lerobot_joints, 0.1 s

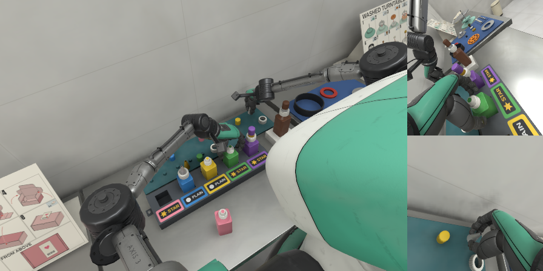R joints 96 41 -124 75 53 -43 85, 640 -308 58, 4 0 -100, 91 -41 4, 10, tips 15 35 124, 24 60 125, 6 62 125, -10 40 59, -21 40 53. L joints 80 17 -92 77 100 -49 -38, 480 -95 99, -1 0 -100, -1 100 0, 56, tips 15 -11 125, 24 -82 126, 6 -82 126, -10 -42 59, -22 -41 53. Torso joints 285. Base. Camera 45 194 776, 61 -27 -74, -50 -86 -10
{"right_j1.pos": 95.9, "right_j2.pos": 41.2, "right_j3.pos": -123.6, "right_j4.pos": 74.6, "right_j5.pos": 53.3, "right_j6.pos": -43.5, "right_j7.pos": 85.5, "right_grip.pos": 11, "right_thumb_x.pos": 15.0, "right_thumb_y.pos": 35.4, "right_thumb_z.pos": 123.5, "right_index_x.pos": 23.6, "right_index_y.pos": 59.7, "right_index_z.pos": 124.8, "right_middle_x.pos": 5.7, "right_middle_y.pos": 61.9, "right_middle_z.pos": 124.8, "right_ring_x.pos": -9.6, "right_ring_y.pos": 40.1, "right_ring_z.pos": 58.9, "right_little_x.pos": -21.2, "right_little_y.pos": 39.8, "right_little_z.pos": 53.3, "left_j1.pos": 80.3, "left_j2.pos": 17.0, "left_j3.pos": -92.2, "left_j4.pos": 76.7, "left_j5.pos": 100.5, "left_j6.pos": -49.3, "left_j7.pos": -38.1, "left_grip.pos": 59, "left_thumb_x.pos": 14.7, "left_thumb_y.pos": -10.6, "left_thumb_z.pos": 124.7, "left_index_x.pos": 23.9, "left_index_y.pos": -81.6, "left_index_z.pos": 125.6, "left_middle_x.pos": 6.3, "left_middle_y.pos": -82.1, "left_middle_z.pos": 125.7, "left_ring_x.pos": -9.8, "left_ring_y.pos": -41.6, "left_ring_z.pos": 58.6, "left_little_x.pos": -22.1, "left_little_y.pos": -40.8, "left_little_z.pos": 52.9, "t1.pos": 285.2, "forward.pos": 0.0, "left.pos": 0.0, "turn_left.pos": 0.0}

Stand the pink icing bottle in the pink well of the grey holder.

{"right_j1.pos": 99.4, "right_j2.pos": 46.1, "right_j3.pos": -122.4, "right_j4.pos": 86.2, "right_j5.pos": 52.6, "right_j6.pos": -39.9, "right_j7.pos": 73.5, "right_grip.pos": 0, "right_thumb_x.pos": 16.3, "right_thumb_y.pos": 49.0, "right_thumb_z.pos": 118.7, "right_index_x.pos": 22.5, "right_index_y.pos": 53.7, "right_index_z.pos": 122.8, "right_middle_x.pos": 5.4, "right_middle_y.pos": 54.6, "right_middle_z.pos": 121.5, "right_ring_x.pos": -9.6, "right_ring_y.pos": 41.1, "right_ring_z.pos": 57.3, "right_little_x.pos": -21.2, "right_little_y.pos": 40.6, "right_little_z.pos": 51.8, "left_j1.pos": 82.7, "left_j2.pos": 20.4, "left_j3.pos": -91.6, "left_j4.pos": 82.6, "left_j5.pos": 100.6, "left_j6.pos": -51.5, "left_j7.pos": -36.1, "left_grip.pos": 65, "left_thumb_x.pos": 14.8, "left_thumb_y.pos": -7.3, "left_thumb_z.pos": 124.7, "left_index_x.pos": 23.9, "left_index_y.pos": -84.8, "left_index_z.pos": 125.5, "left_middle_x.pos": 6.3, "left_middle_y.pos": -85.6, "left_middle_z.pos": 125.7, "left_ring_x.pos": -9.9, "left_ring_y.pos": -40.9, "left_ring_z.pos": 62.2, "left_little_x.pos": -21.1, "left_little_y.pos": -38.8, "left_little_z.pos": 56.9, "t1.pos": 285.6, "forward.pos": -0.1, "left.pos": 0.0, "turn_left.pos": 0.0}
